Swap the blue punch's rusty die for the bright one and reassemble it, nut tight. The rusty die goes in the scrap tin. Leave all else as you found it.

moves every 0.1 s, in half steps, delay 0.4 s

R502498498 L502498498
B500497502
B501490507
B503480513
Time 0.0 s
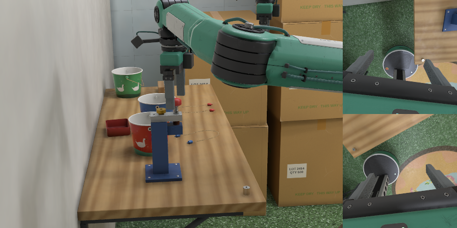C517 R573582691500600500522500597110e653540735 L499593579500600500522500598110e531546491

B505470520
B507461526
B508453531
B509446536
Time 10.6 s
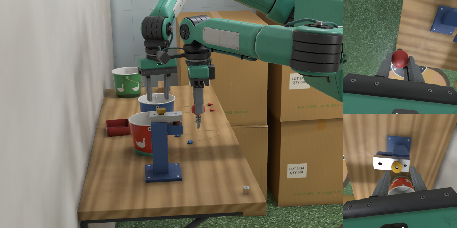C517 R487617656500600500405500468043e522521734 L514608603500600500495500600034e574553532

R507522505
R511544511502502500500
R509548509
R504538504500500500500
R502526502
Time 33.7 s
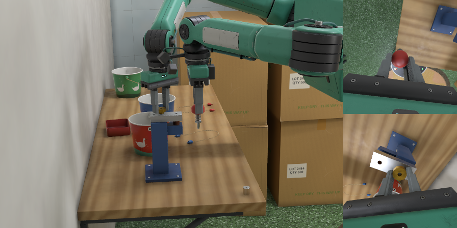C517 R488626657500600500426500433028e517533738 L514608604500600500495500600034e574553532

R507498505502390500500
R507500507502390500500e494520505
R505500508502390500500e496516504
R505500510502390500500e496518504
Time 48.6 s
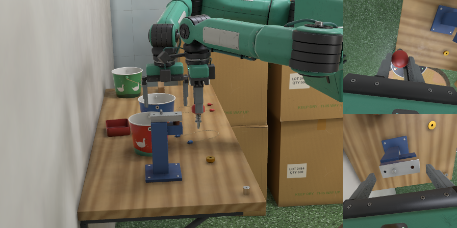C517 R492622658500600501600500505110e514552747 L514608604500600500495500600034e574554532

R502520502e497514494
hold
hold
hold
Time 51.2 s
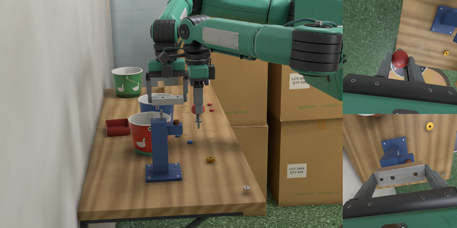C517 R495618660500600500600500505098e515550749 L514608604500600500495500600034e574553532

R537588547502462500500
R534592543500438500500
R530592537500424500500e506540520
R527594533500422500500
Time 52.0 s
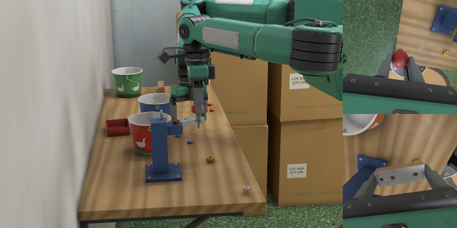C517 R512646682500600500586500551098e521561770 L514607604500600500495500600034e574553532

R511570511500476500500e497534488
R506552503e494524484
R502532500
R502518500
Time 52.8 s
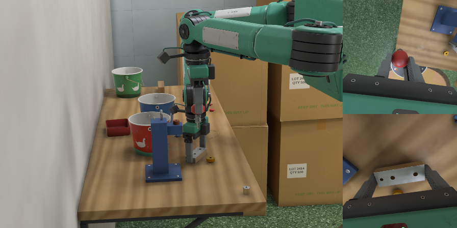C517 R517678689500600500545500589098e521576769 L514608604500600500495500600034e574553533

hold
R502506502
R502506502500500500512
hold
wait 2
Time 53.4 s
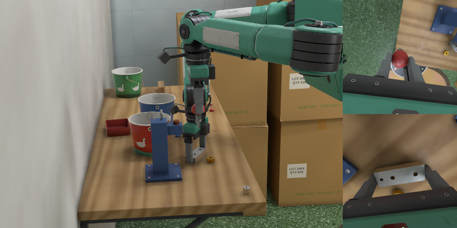C517 R517678688500600500545500590098e521576769 L514608604500600500495500600034e574553533

hold
R502492500
R502482500
R502466500
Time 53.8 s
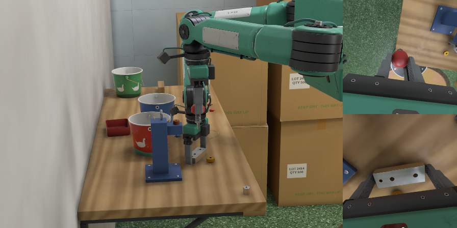C517 R517679689500600500544500590110e521577769 L514608604500600500495500600034e574553533

R502452498500500500460
R505432485500494500460
R505416471500484500460
R504404457500474500460e486448475
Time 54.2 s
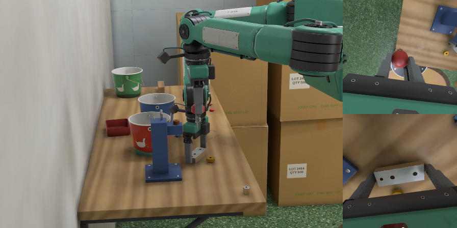C517 R517676689500600500545500590110e521576770 L514608604500600500495500600034e574553533

R501398450500468500468e484440463
R497398446500466500500
R492400442500466500500
R482404439500464500500
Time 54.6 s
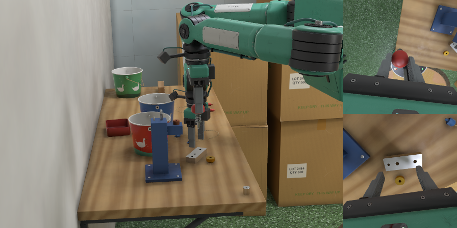C517 R517659683500600500535500594049e520566769 L514608604500600500495500600034e574553533

R472412438500466500500
R456428438500472500500
R442444439500480500500
R443468453500490500500
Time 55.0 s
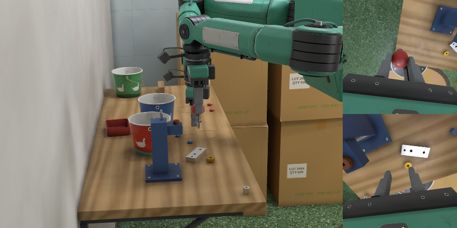C517 R515638671500600500510500600037e517555760 L514608604500600500495500600034e574553533

R455490472e493496467
R475500488
hold
hold
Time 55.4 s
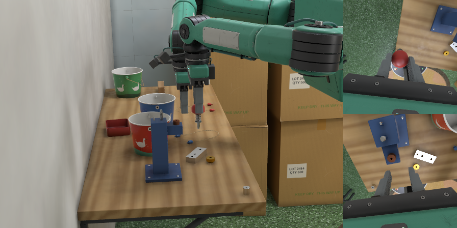C517 R505627660500600500495500600037e515551752 L514608604500600500495500600034e574553533

hold
R502518502
R502536502
R502542502
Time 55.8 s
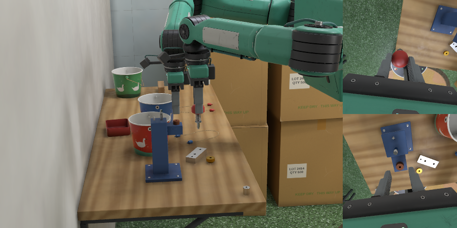C517 R500626657500600500494500600037e514550747 L514608604500600500495500600034e574553532

R502536502
R502524502
R502512502
hold
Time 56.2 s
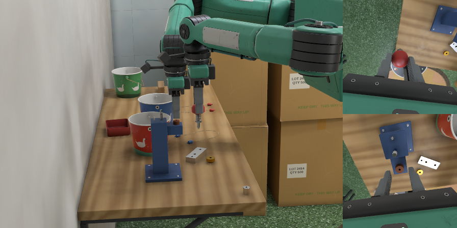C517 R500631657500600500494500600037e514552747 L514608604500600500495500600034e574553532

hold
R502498500500500500462
hold
hold
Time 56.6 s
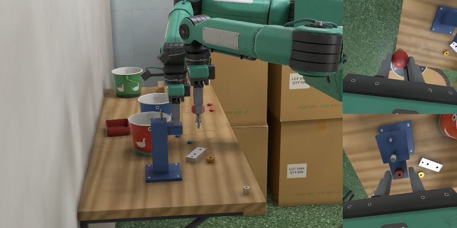C517 R500636658500600500494500600037e514555747 L514608604500600500495500600034e574553532

hold
hold
hold
R502490502
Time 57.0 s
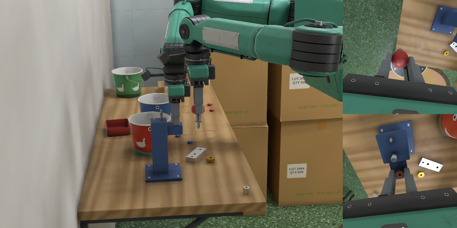C517 R500636657500600500494500600019e514556746 L514608604500600500495500600034e574553532

R502482502
R502470502
R503464506
R507470529
R508482558500504500500
R492492585500506500500
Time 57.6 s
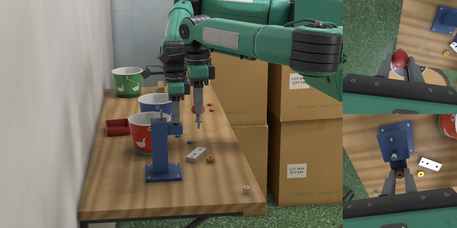C517 R500634657500600500494500600019e514555747 L514608604500600500495500600034e574553532

R472498599500508500500e526500580
R458502603500508498500e527504574
R454504599500508500500e529506569
R449506595500508500500e528510562
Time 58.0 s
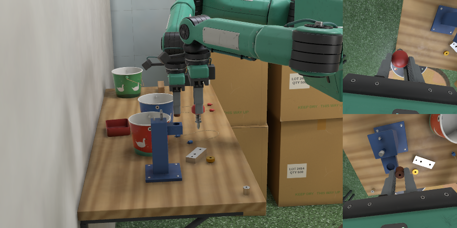C517 R501629665500600500496500600019e515552753 L514608604500600500495500600034e574553532

R447508594502508500500e528510556
R447510594502510500500e525510546
R445512594500510502500
R445514592500508502500
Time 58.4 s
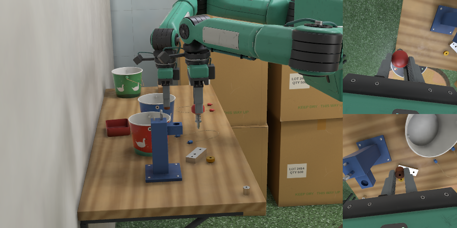C517 R491630686500600500502500600019e522553770 L514608604500600500495500600034e574553532

R445514590500508500500
R443516590500508500500
R442520588500508502500
R442522588502510502500e505512508
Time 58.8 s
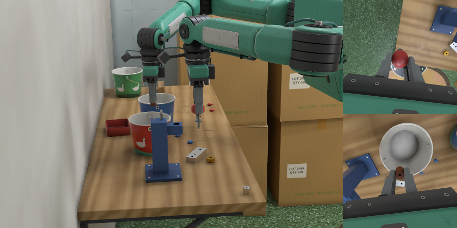C517 R479633706500600500509500600019e528555782 L514608604500600500495500600034e574553532

R444522586502510502500e500514502
R444526584500508500500e496518496
R444532584500508500500e493520491
R444538582500508502500
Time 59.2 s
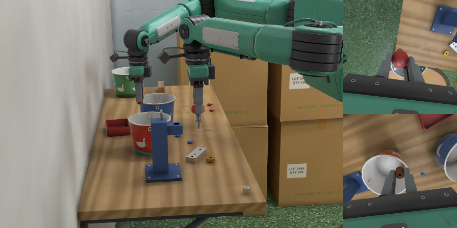C517 R464638728500600500516500599019e532559788 L514608604500600500495500600034e574553532

R445544578500508502500
R449552571500510502500
R458562558502510502500
R473558537502506502500
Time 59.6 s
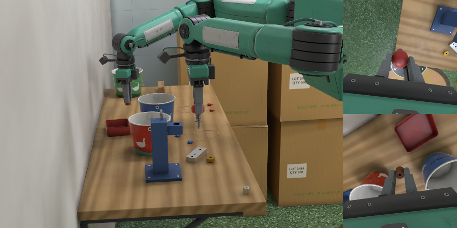C517 R452645746501600500522500598019e531563788 L514608604500600500495500600034e574554533

R489546515500504502500
R498524504
hold
hold
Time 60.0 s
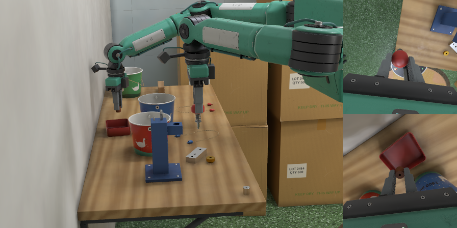C517 R443656758501600500527500596019e528569784 L514608604500600500495500600034e574554533

hold
hold
hold
R502496496
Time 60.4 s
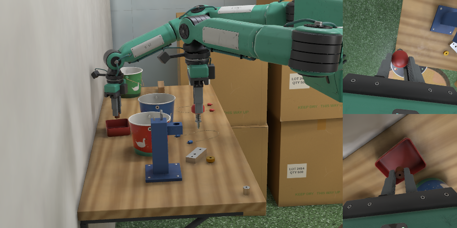C517 R442661759500600500529500596019e527573782 L514608604500600500495500600034e574554533

R503494494
hold
R504496498
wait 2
R502516496
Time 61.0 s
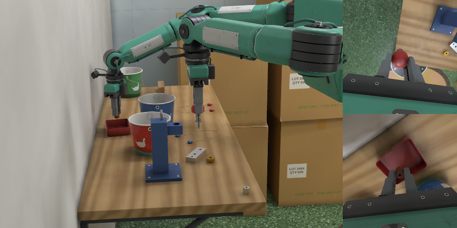C517 R442661758500600500528500596019e527573782 L514608604500600500495500600034e574554533

R501534492
R501544494
R502542498
R502538500
R502532500
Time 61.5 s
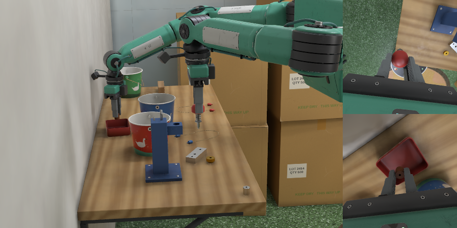C517 R442664758500600500528500596019e527574781 L514608604500600500495500600034e574554533

R504522500
R504512498
hold
hold
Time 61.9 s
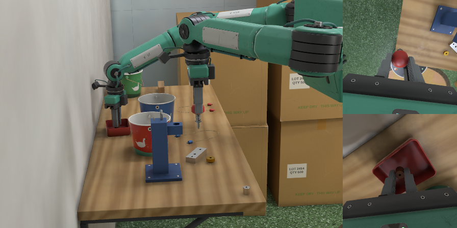C517 R441674758500600500529500596019e525580777 L514608604500600500495500600034e574554533

R502500500500500500511
hold
hold
hold
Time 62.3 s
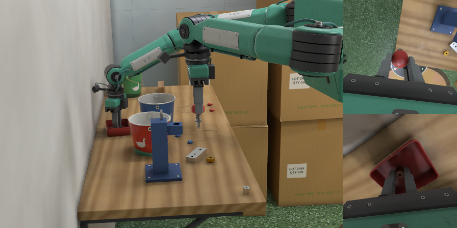C517 R442675758500600500529500596019e525581777 L514608604500600500495500600034e574554533

R504492500
R504482500
R504468500
R504452498e496474502
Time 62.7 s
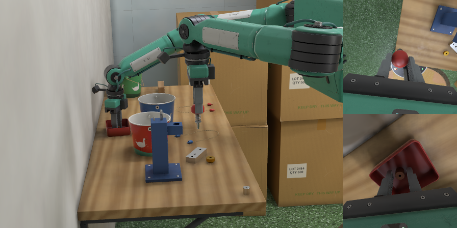C517 R441676758500600500528500596030e525582776 L514608604500600500495500600034e574554533

R510432499500500500512
R522414498
R537404490
R552404475
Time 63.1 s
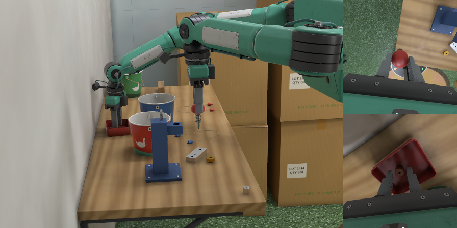C517 R442670758500600500528500596030e526578778 L514608604500600500495500600034e574553532

R564416457
R573432441
R578450430e518468520
R579464422
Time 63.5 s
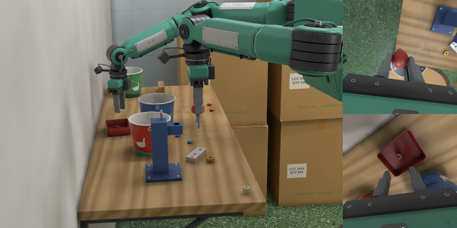C517 R447654756499600500529500596042e530570786 L514608604500600500495500600034e574553532

R580476416500500498500
R580486414
R578492412
R576496410
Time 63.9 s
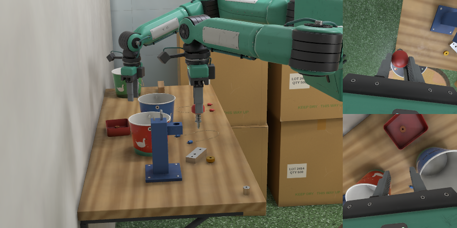C517 R462641744499600500529500596042e537561794 L514608604500600500495500600034e574553532

R576502410e477496474
R575506408e473492467
R573508408
R572512411
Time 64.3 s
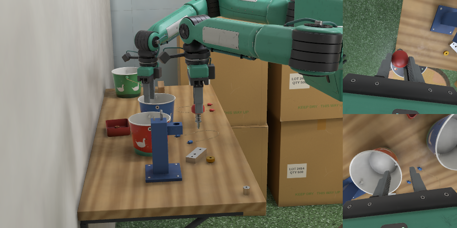C517 R478638726499600500529500596042e538559795 L514608604500600500495500600034e574553533

R572514411
R569518409
R569518409500500500500
R569522409e456508424
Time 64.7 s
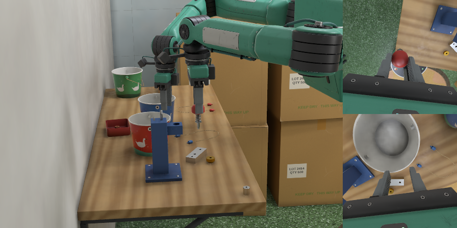C517 R495640705500600500529500596042e531558787 L514608604500600500495500600034e574554533

R567522409e458508416
R565522407500500500500
R565524409
R565528409
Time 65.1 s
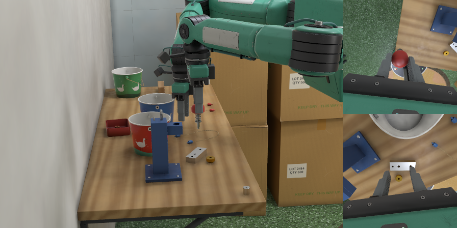C517 R508644688500600500529500596042e525560778 L514608604500600500495500600034e574554533

R563528407
R563528407
R561528408e485530393
R559530408e491526392
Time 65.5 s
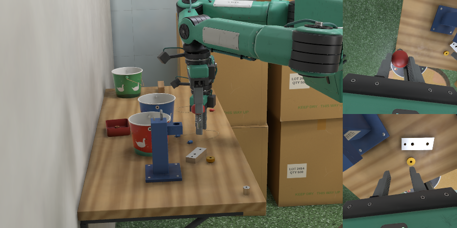C517 R524650667500600500529500596042e515564754 L514608604500600500495500600034e574554533

R557532406e499532390
R555532406
R551532405
R545532405
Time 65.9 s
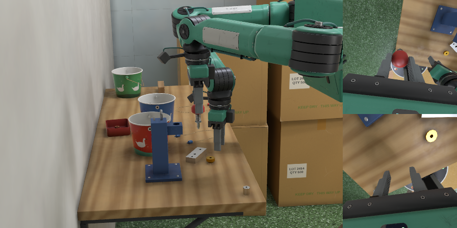C517 R537657647500600500529500596042e511570730 L514608604500600500495500600034e574553533

R532526414
R512518437
R500510464
R499502486
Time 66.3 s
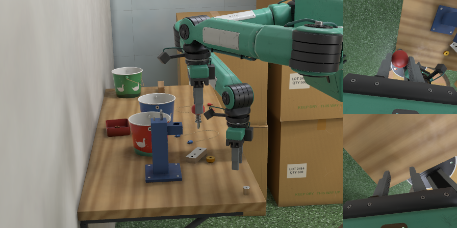C517 R546663629500600501529499596042e513576713 L514608604500600500495500600034e574553533

hold
hold
hold
hold
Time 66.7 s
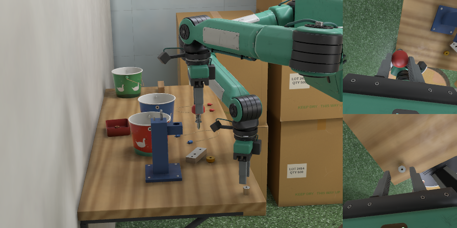C517 R549667617500600500529500596042e517581699 L514608604500600500495500600034e574553533

hold
R501500506
R499500508
hold
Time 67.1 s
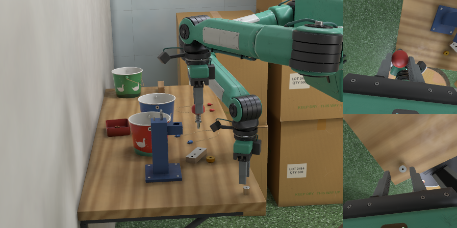C517 R549667616500600500529500596042e517581698 L514608604500600500495500600034e574553533

hold
R502498502
hold
R504502504
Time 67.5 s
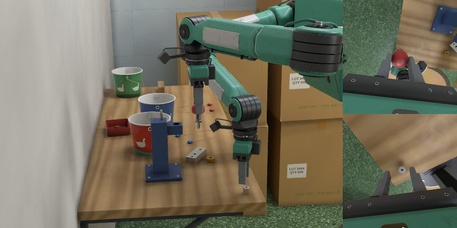C517 R549667617500600500529500596042e517581699 L514608604500600500495500600034e574553533

R509506505
R511514505
R509522505
R506530503
R504534504
R502528502
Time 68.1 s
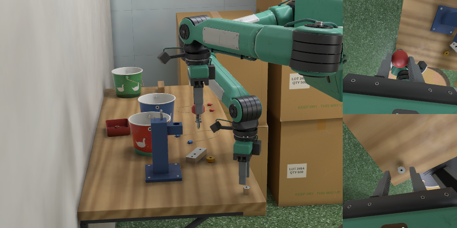C517 R549668617500600500529500596042e517581699 L514608604500600500495500600034e574553533

R502516502
hold
hold
R500498502500500500460
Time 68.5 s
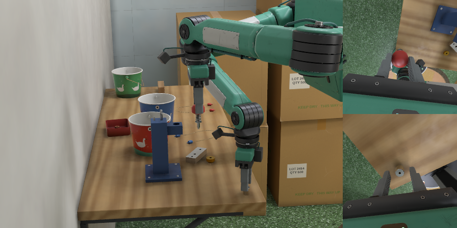C517 R550675618500600500529500596042e518586698 L514608604500600500495500600034e574553533

R500498502500500500460
R502498502500500500471
R502498502
hold
